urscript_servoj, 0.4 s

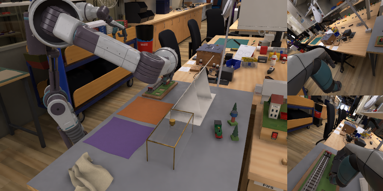R joints 65 46 -77 98 64 -45 21, 671 -98 911, -10 14 -99, 82 57 0, 40, tips 22 26 153, 33 86 155, 9 86 154. L joints 77 88 -74 130 60 -61 49, 522 403 1128, 0 0 -100, -100 0 0, 35, tips 21 -20 153, 21 -96 155, 9 -54 93. Torso joints 568. Base. Camera -97 -1350 1506, 38 82 -44, 90 -44 -3
servoj([1.1347, 0.8033, -1.3495, 1.7136, 1.1151, -0.7800, 0.3658]) # right
rq_move(170) # right
set_thumb([0.022, 0.026, 0.153]) # right
set_index([0.033, 0.086, 0.155]) # right
set_middle([0.009, 0.086, 0.154]) # right
servoj([1.3394, 1.5411, -1.2888, 2.2657, 1.0431, -1.0658, 0.8602]) # left
rq_move(180) # left
set_thumb([0.021, -0.020, 0.153]) # left
set_index([0.021, -0.096, 0.155]) # left
set_middle([0.009, -0.054, 0.093]) # left
set_torso([0.568])
set_base([0.000, 0.000, 0.0000])

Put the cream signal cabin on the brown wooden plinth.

servoj([1.1324, 0.8024, -1.3500, 1.7112, 1.1144, -0.7777, 0.3646]) # right
rq_move(201) # right
set_thumb([0.024, 0.035, 0.151]) # right
set_index([0.033, 0.081, 0.154]) # right
set_middle([0.009, 0.082, 0.154]) # right
set_index([0.022, -0.096, 0.155]) # left
set_middle([0.009, -0.055, 0.092]) # left
set_base([0.000, 0.000, 0.0004])
